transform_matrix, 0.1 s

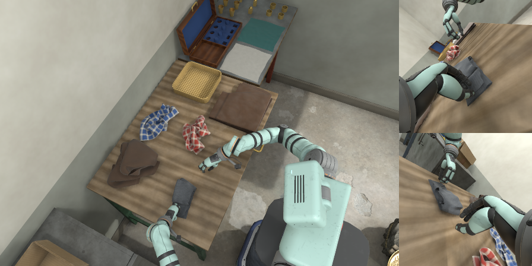R 520 -102 891, 20 18 -96, 71 65 27, 15, tips 13 26 105, 17 53 106, 3 53 105. L 563 128 834, 3 -19 -98, -17 97 -19, 9, tips 13 -29 105, 18 -50 105, 4 -50 105. Base. Camera 256 355 2148, 26 -43 -86, -89 -45 -5
right matrix: -0.675 0.710 0.202 0.520 0.738 0.650 0.183 -0.102 -0.002 0.273 -0.962 0.891; gripper: 0.015; thumb: 0.013 0.026 0.105; index: 0.017 0.053 0.106; middle: 0.003 0.053 0.105
left matrix: -0.985 -0.173 0.028 0.563 -0.175 0.966 -0.190 0.128 0.006 -0.192 -0.981 0.834; gripper: 0.009; thumb: 0.013 -0.029 0.105; index: 0.018 -0.050 0.105; middle: 0.004 -0.050 0.105
base: 0.000 0.000 0.000

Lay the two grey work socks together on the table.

right matrix: -0.731 0.660 0.173 0.528 0.683 0.707 0.186 -0.088 0.000 0.254 -0.967 0.892; gripper: 0.009; thumb: 0.013 0.029 0.104; index: 0.017 0.049 0.105; middle: 0.003 0.051 0.105
left matrix: -0.985 -0.170 0.029 0.562 -0.173 0.970 -0.172 0.127 0.001 -0.175 -0.985 0.829; gripper: 0.008; thumb: 0.013 -0.029 0.104
